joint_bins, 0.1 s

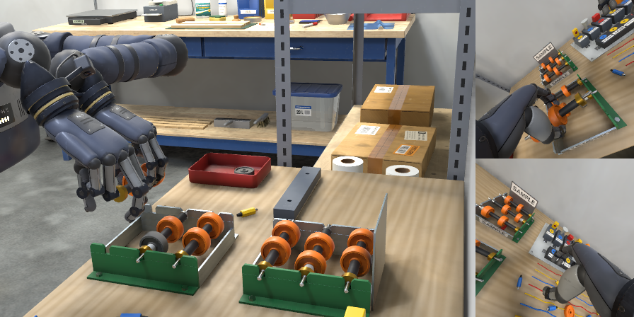R joints 108 80 -92 120 71 -81 54, 488 -373 202, -1 0 -100, 97 -24 -1, 54, tips 14 12 124, 24 80 125, 6 82 125, -10 40 66, -21 39 60. L joints 90 -1 -85 108 52 -101 97, 430 -129 142, 4 -1 -100, -99 11 -5, 41, tips 16 -18 124, 24 -74 126, 6 -74 125, -10 -42 56, -22 -42 51. Torso joints 623. Base. Camera 805 -1070 523, -19 92 -33, 98 18 -4

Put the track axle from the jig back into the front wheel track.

128 127 128 127 128 127 128 144 128 128 128 128 128 128 128 128 128 128 128 128 128 128 128 127 124 121 125 128 131 128 70 128 128 128 128 128 128 128 128 128 128 128 128 128 128 128 127 128 128 128
